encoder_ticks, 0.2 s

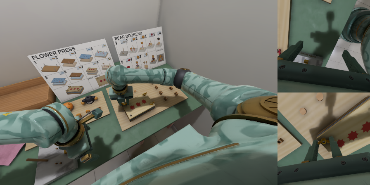R joints 66 26 -71 108 109 -128 -38, 423 -88 895, 0 -1 -100, -37 -93 1, 31. L joints 100 32 -104 139 110 -96 53, 287 101 945, 0 -1 -100, -100 -10 0, 110. Torso joints 324. Base. Camera 138 -35 1352, 54 -28 -79, -46 -89 0
2794,2344,1244,3278,3292,591,1614,31,3180,2408,865,3633,3300,960,2649,110,324,0,0,2048

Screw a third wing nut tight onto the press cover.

2830,2355,1201,3278,3285,641,1910,21,3181,2407,866,3633,3301,960,2649,110,324,0,0,2048
